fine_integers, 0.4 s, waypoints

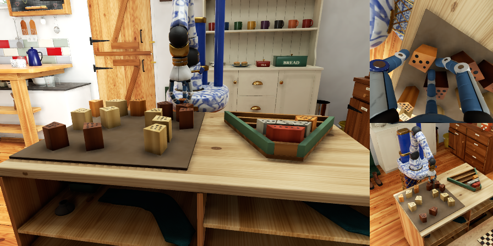R 371 16 76, -14 1 -99, 99 -3 -14, 46, tips 0 -57 147, 16 9 147, -15 9 147. Base. Camera 1318 192 285, -94 -16 -30, -17 99 -2
37116,1640,7607,-21733,-21185,1476,4581,0,-5743,14690,1553,884,14671,-1494,897,14657,0,0,0

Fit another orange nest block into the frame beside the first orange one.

36668,1649,7005,-21739,-21198,1452,4582,0,-5760,14689,1542,848,14719,-1480,910,14705,0,-17,0
